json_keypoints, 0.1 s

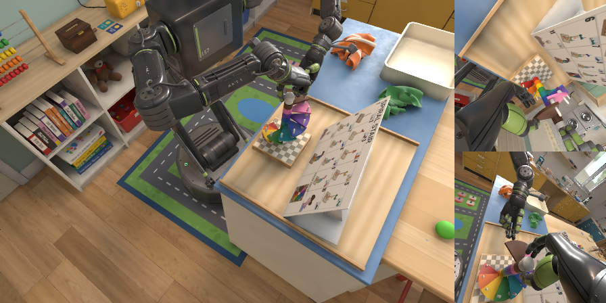R 421 29 1040, 0 0 -100, 28 96 0, 38, tips 15 20 124, 24 73 125, 6 73 125, -10 40 66, -21 39 60. L 386 129 985, 14 -99 0, 0 0 100, 29, tips 15 -25 125, 24 -69 126, 6 -69 125, -10 -40 66, -21 -39 60. Base. Camera 786 -518 1713, -43 33 -84, 67 74 -6
{"right": {"points": [420.3, 29.5, 1160.3, 412.3, 1.4, 1040.3, 428.8, 57.2, 1040.3], "thumb": [15.0, 20.0, 124.4], "index": [24.1, 73.0, 125.5], "middle": [6.3, 73.2, 125.0], "ring": [-9.7, 39.8, 66.0], "little": [-21.4, 38.6, 59.7]}, "left": {"points": [369.1, 248.3, 985.2, 385.6, 129.4, 1009.5, 385.5, 129.4, 960.5], "thumb": [15.0, -24.7, 124.6], "index": [23.6, -68.7, 125.7], "middle": [6.4, -68.8, 124.8], "ring": [-9.7, -40.3, 66.5], "little": [-20.7, -39.1, 59.6]}, "base": [0.0, 0.0, 0.000]}

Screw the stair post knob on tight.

{"right": {"points": [420.7, 29.6, 1159.8, 423.5, 0.6, 1039.9, 418.3, 58.4, 1039.8], "thumb": [15.2, 20.1, 124.4], "index": [24.0, 73.7, 125.5], "middle": [6.3, 73.3, 125.0], "ring": [-9.8, 39.8, 65.9], "little": [-21.1, 38.6, 59.7]}, "left": {"points": [369.2, 248.2, 985.3, 385.6, 129.3, 1009.6, 385.6, 129.4, 960.5], "thumb": [15.1, -24.6, 124.6], "index": [23.6, -68.6, 125.8], "middle": [5.6, -69.0, 125.3], "ring": [-9.7, -40.3, 66.8], "little": [-20.5, -39.1, 59.6]}}
